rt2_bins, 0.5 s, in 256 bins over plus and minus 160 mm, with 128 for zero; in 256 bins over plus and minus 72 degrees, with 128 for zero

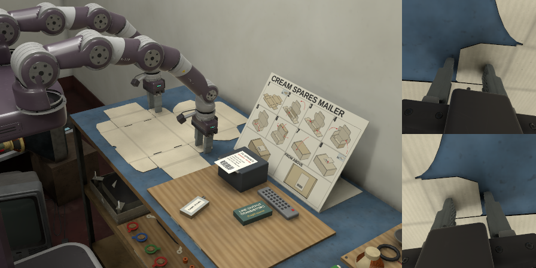R 589 -187 774, 0 7 -100, 0 -100 -7, 45. L 589 171 774, 0 -8 -100, 0 -100 8, 45. Base. Camera -222 -1404 1673, 48 72 -50, 84 -55 1

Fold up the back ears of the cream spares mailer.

0 127 147 131 128 128 128 132 129 128 129 128 128 128 132 128 128 128
